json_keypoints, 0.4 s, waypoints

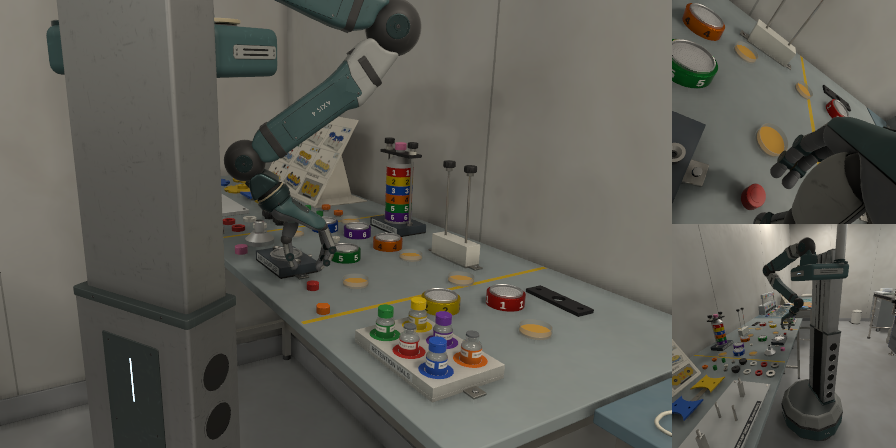R 173 -132 57, 0 0 -100, 58 -81 0, 35, tips 15 22 124, 24 72 126, 7 72 125. Base. Camera -742 -731 444, 83 48 -27, 51 -86 1
{"arm": {"points": [172.7, -132.2, 177.2, 156.8, -109.8, 57.2, 188.7, -154.6, 57.2], "thumb": [15.3, 21.9, 124.4], "index": [24.1, 72.1, 125.7], "middle": [6.8, 71.8, 125.2]}, "base": [0.0, 0.0, 0.000]}

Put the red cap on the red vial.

{"arm": {"points": [182.5, -139.5, 146.2, 167.8, -119.7, 26.2, 197.2, -159.5, 26.3], "thumb": [15.3, 26.2, 124.2], "index": [24.1, 68.9, 125.7], "middle": [6.8, 70.4, 124.9]}, "base": [0.1, 0.0, 0.000]}
